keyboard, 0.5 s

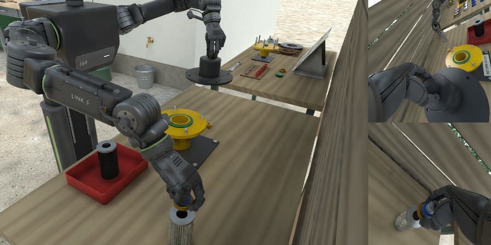R 14 410 377, 0 100 0, 86 0 -51, 34, tips 13 16 104, 20 63 105, 5 63 105, -8 36 47, -18 35 42. L 113 280 982, 0 100 0, -26 0 97, 27, tips 13 -19 104, 20 -58 105, 6 -58 105, -9 -36 47, -18 -35 43. Base. Camera 572, 2 51 86, 100 -4 0

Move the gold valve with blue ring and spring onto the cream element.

R> f18 w1 x15 L> x15
